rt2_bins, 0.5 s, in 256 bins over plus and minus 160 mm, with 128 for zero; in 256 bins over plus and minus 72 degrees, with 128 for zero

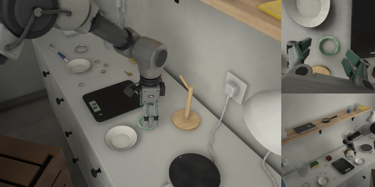R 596 470 845, 0 0 -100, -34 94 0, 100. Camera 739 -173 1500, -20 74 -65, 96 26 0

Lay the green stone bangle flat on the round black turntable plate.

0 128 128 126 128 128 128 28
